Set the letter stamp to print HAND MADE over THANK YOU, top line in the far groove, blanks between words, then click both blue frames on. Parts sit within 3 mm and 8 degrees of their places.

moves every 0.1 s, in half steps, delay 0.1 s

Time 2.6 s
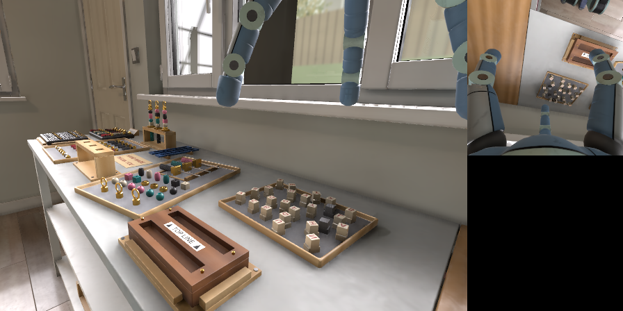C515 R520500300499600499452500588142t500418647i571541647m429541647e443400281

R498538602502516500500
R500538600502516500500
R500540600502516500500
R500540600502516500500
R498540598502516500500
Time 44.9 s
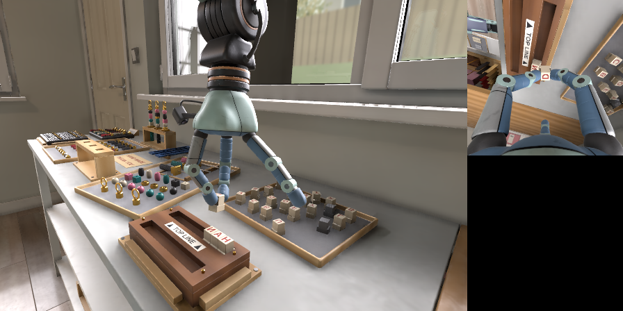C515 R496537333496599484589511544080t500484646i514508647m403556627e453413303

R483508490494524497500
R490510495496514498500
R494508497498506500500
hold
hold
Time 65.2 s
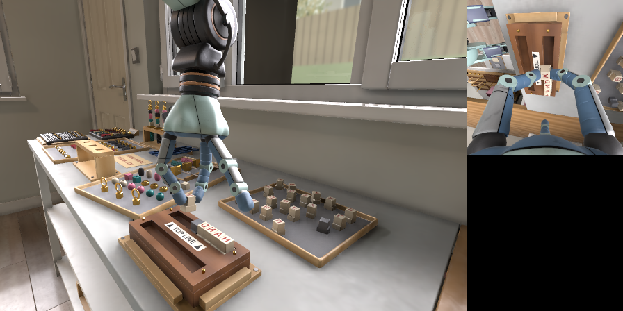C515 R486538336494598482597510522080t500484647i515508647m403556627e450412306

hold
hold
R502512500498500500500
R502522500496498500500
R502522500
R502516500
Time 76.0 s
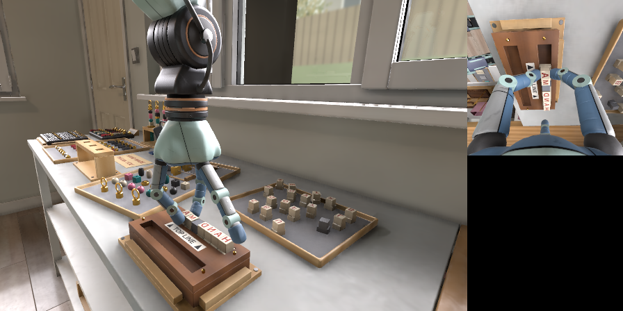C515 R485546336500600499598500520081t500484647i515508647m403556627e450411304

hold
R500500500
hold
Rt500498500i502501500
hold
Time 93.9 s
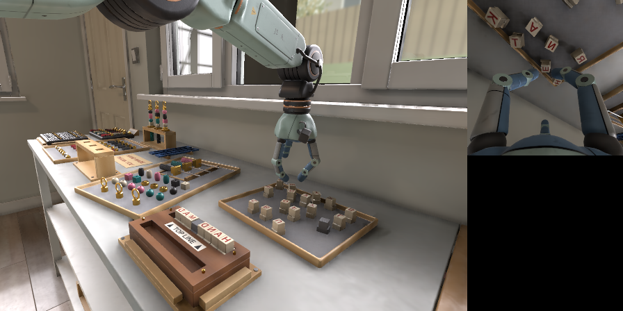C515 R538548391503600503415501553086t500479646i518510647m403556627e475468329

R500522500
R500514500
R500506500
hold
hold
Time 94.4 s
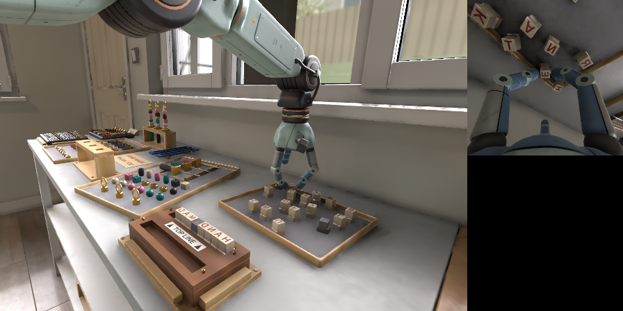C515 R538552391504600504416501554086t500479646i518510647m403556627e475470329

Rt500502501i498499501
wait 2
Rt500503499i497499499
Rt500504500i497499499
Rt500503500i497499499
Rt500502500
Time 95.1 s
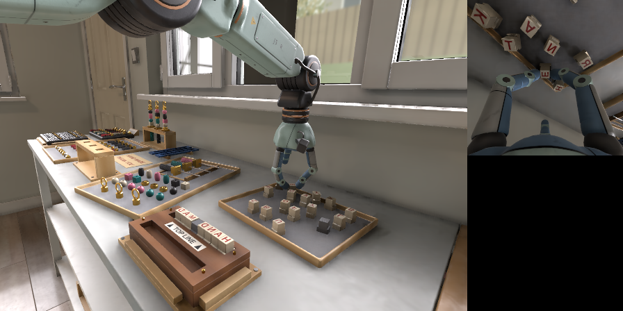C515 R538552391504600504416501554082t500483647i515509647m403556627e475470329

Rt500502499i497498499
Ri497497499
Rt500503498
Ri498496498
hold
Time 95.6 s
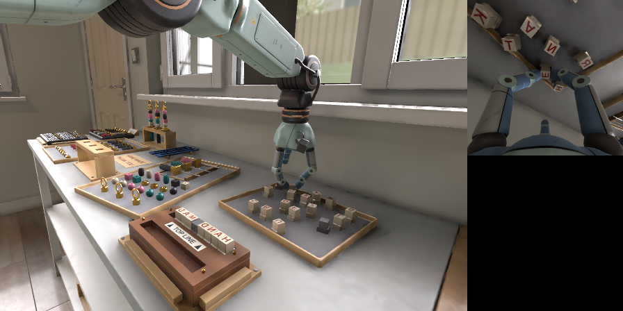C515 R538552391504600504416501554080t500484647i514509647m403556627e475470329

R500498500i498495498
R500480500
R498462498500504500500
R487454491498522502500
R476456481496544502500
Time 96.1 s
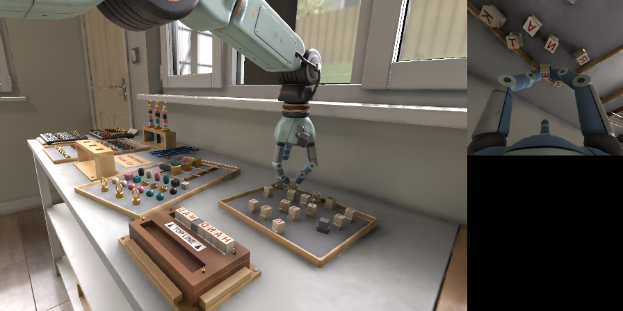C515 R538548391504600504416501555080t500484646i514508647m403556627e475467329

R463464472494562501500
R454474463492572501500
R444480456492574501500
R435484449492574499500
R427486444490574497500
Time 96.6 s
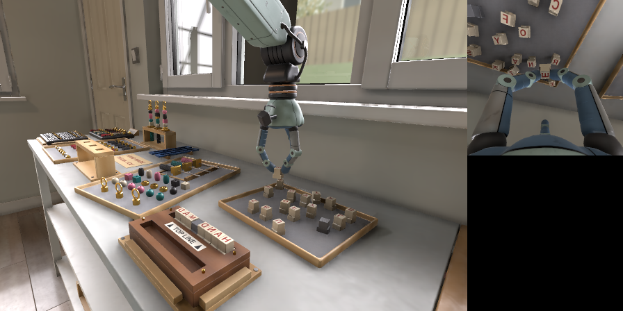C515 R527540382503600497459505591080t500484646i514508647m403556627e468447325

R422488442490574497500
R418490437490576495500
R416492437491574493500
R418496439491574493500
R420498440491574491500
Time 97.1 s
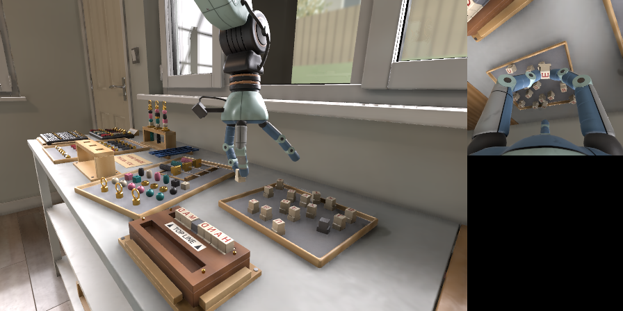C515 R505536365503599487528512595080t500484646i514508647m403556627e457426318

R422500442491574489500
R429502449491572489500
R438504455491568489500
R451504465491560489500
R462504474493550489500
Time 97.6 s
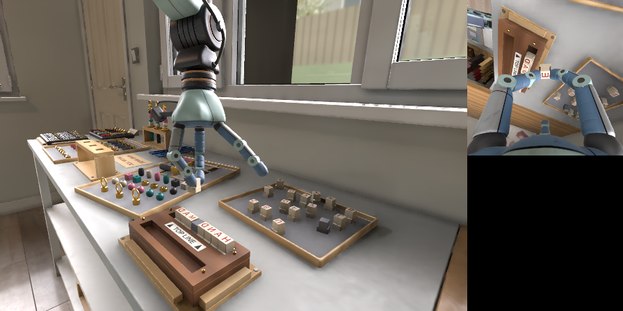C515 R486536350502597478582511556080t500484646i514508647m403556627e448415312

R472506481495540491500
R479508486496526496500
R487508491496516498500
R494506495498508498500
hold
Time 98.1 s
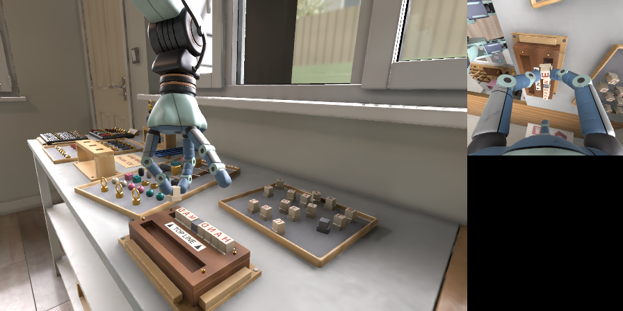C515 R478538344501596473597506526080t500484646i514508647m403556627e445414312

R500500500
hold
hold
R502510500500502498500
R502518500502502496500
R504518498
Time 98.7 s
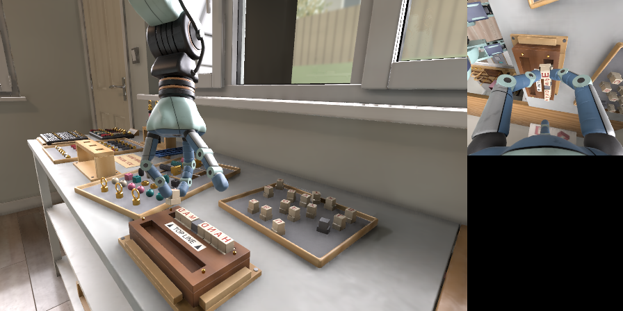C515 R478540344502596473597504524080t500484646i514508647m403556627e446414312

R504512496
R504506496
R502504496
R500506498
R500508500
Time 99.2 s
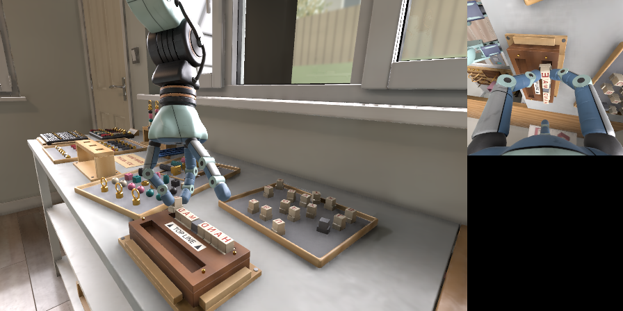C515 R479542343503596474597504524080t500484646i514508647m403556627e447415313

R502506502
R506504503504502502500
R504504500506502505500
R502504498508502505500
R500506496514502501500
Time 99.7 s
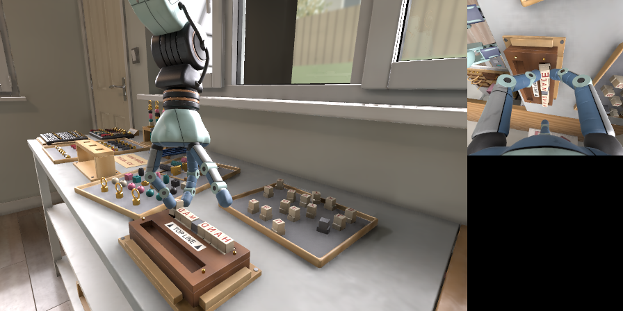C515 R480544344501597476597505523080t500484646i515508647m403556627e448416313

R499508494518500498500
R497508492523500494500
R497508492523500492500
R498504496515502493500
hold
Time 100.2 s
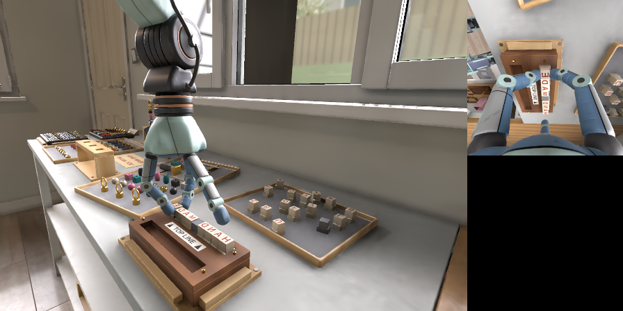C515 R479546343504600494597498522080t500484646i515508647m403556627e447412308

R500500502500500500500
hold
R500500500t500498500i502501500
hold
hold
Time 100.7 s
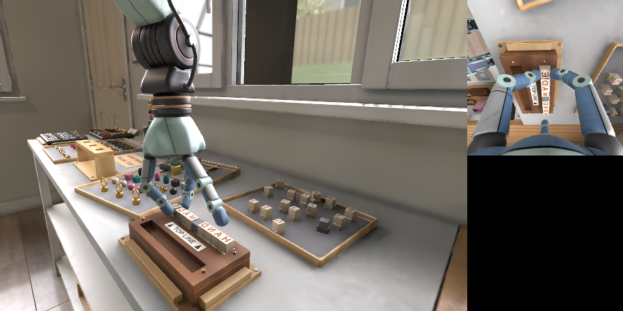C515 R479546343504600495597497522082t500483646i516508647m403556627e447412307

Rt500498500i502501500
Rt500498500
Rt500498500
Ri501501500
hold
Rt500499501
hold
Rt500499500
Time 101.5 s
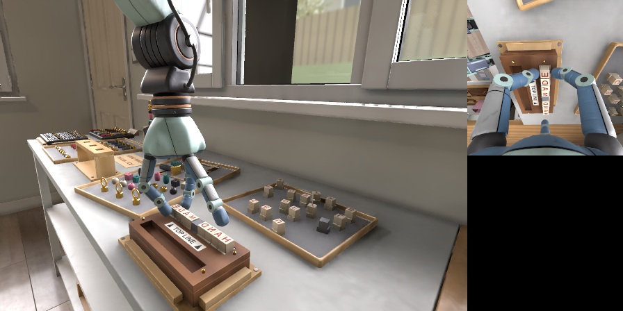C515 R479546343504600495597497522086t500479647i518510647m403556627e447412307

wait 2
R502484500500504500500
R506468503500510500500
R519470508502530500500
R533480513504550498500
R546486521504564498500
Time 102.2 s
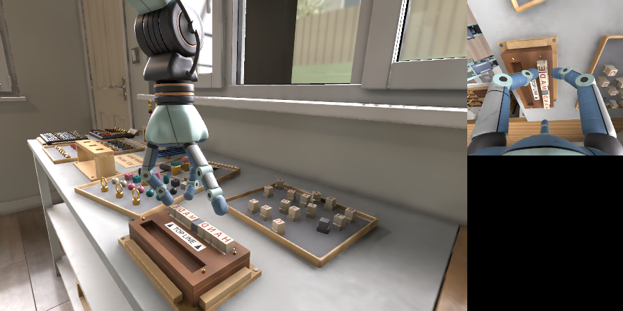C515 R481541344504600495599497511086t500479647i518510647m403556627e446410305

R556490526504572498500
R567494531504572498500
R577494538504572498500
R582498541504574498500
R588500543504574498500
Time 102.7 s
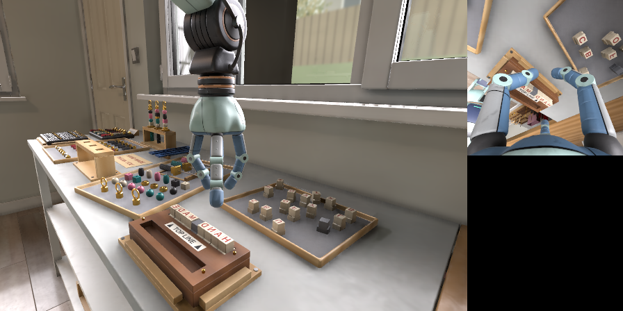C515 R497538351502600496585496448087t500479647i518510647m403556627e453415308

R592502546504574498500
R592504546502572498500
R590506547502574498500
R588510547504574498500
R584512545504572498500
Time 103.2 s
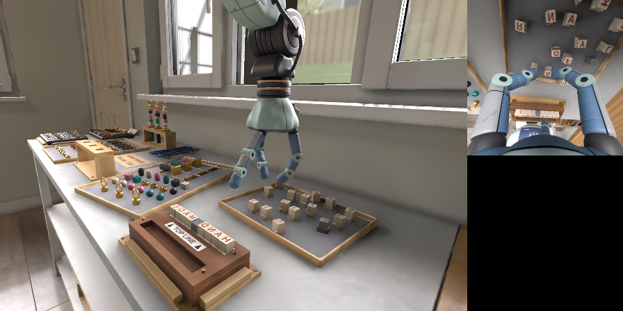C515 R522539364501600497531497405087t500479647i518510647m403556627e466432316

R578512540504572498500
R563512535504568498500
R549512529502560498500
R538512522502548500500
R530514517502540500500
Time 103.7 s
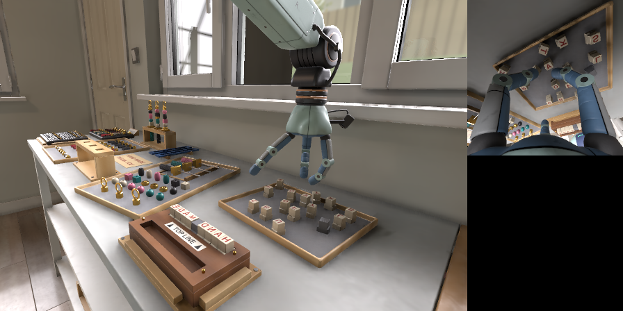C515 R541543374500600499467499406087t500479647i518510647m403556627e477455322

R523516510502528498500
R513516507500516498500
R506510505500506500500
R502504502
hold
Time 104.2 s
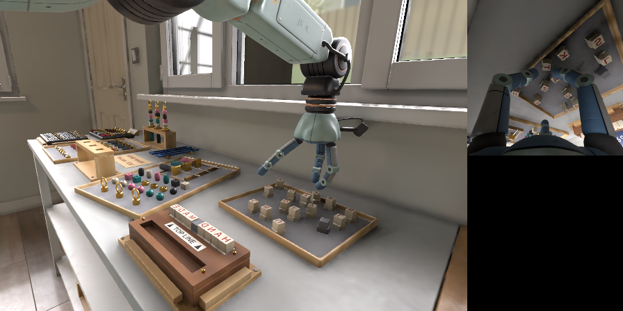C515 R546546377500600500446499416087t500479647i518510647m403556627e480468323

hold
hold
R500508496500506500500
R501516494500510500500
R502522496
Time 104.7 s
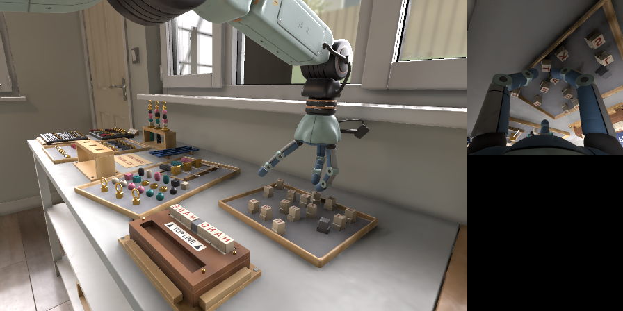C515 R546548377500600500444500417087t500479647i518510647m403556627e480468323

R500524500
R500520500
R500514500
hold
R500502500
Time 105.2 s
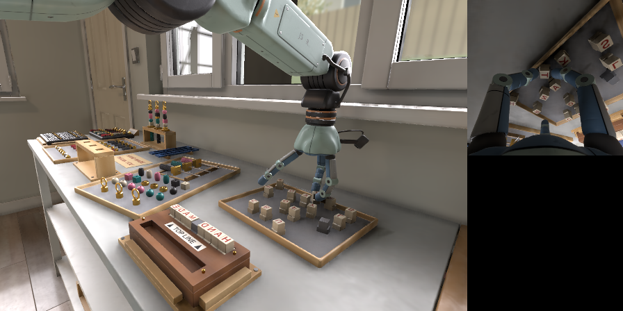C515 R546552377500600500443500418087t500479647i518510647m403556627e481470323

hold
hold
Rt500502500i498499500
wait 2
Rt500502501i498499500
Rt500502501i498499500
Rt500503500i497499500
hold
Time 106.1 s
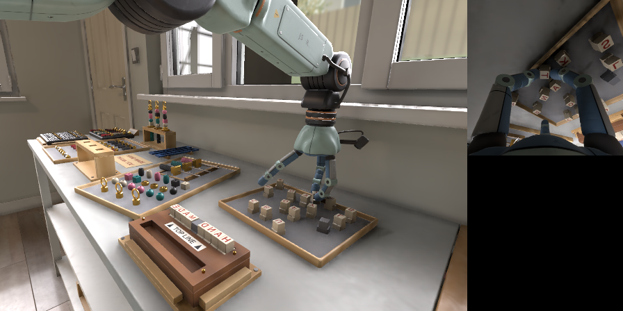C515 R546552377500600500443500418083t500482647i516509647m403556627e481470323

Rt500502499
Rt500503499i497498499
Rt500505498
Ri497497499
Rt500504499i498496498
